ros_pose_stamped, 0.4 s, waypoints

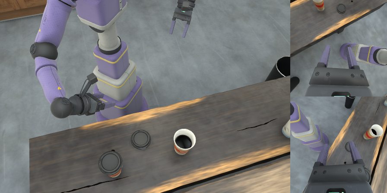R 253 -353 1039, 28 75 -60, 96 -20 20, 54. L 348 35 1085, 8 -67 -74, -99 -15 2, 43. Camera 590 -650 1746, -27 45 -85, 87 49 -1
right_pose: {position: {x: 0.2527, y: -0.3529, z: 1.0395}, orientation: {x: -0.665, y: -0.600, z: -0.394, w: 0.207}}
right_gripper: {position: 0.0540}
left_pose: {position: {x: 0.3480, y: 0.0349, z: 1.0854}, orientation: {x: 0.708, y: -0.607, z: 0.266, w: 0.242}}
left_gripper: {position: 0.0430}

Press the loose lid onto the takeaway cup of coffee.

right_pose: {position: {x: 0.2968, y: -0.3583, z: 1.0204}, orientation: {x: -0.601, y: -0.729, z: -0.299, w: 0.131}}
right_gripper: {position: 0.0510}
left_pose: {position: {x: 0.3519, y: 0.0324, z: 1.0841}, orientation: {x: 0.720, y: -0.604, z: 0.260, w: 0.222}}
left_gripper: {position: 0.0400}
